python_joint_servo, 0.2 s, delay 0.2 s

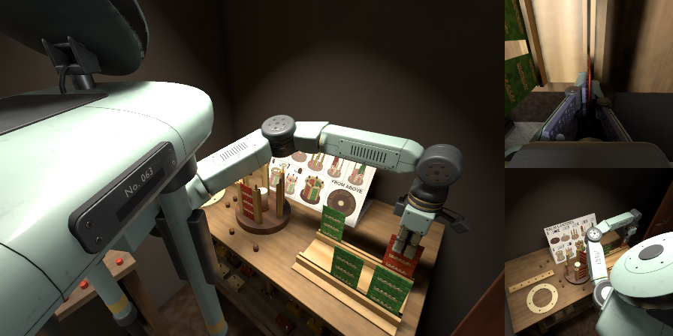R joints 44 105 94 76 74 90 1, 307 -596 129, 0 0 -100, 86 -51 0, 3. Torso joints 612. Base. Camera -148 -327 631, 83 21 -52, 20 -98 -7
arm.servo_j([0.762, 1.840, 1.638, 1.327, 1.291, 1.575, 0.023])
arm.gripper.move(0.003)
torso.move(0.612)
base.move(0.000, 0.000, 0.000)

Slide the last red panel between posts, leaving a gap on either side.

arm.servo_j([0.728, 1.922, 1.574, 1.322, 1.229, 1.651, 0.010])
arm.gripper.move(0.000)
